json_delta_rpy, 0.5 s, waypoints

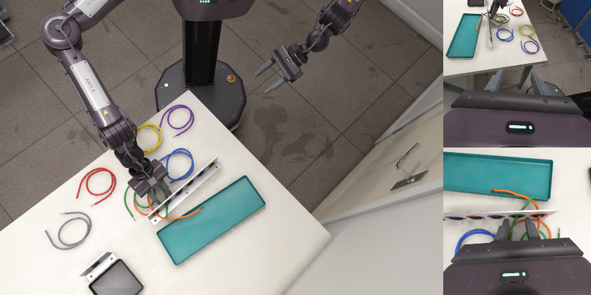R 671 -247 60, 47 34 -81, 59 -81 1, 34. L 369 124 187, 25 -75 -61, -95 -32 0, 60. Camera 894 -195 1136, -31 14 -94, 17 98 9

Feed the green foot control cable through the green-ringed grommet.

{"right": {"position": {"x": 12.8, "y": -0.5, "z": 47.3}, "rotation": {"roll": -2.7, "pitch": 4.0, "yaw": -2.5}}, "left": {"position": {"x": -0.5, "y": -0.3, "z": -0.3}, "rotation": {"roll": -0.1, "pitch": 0.0, "yaw": 0.0}}}
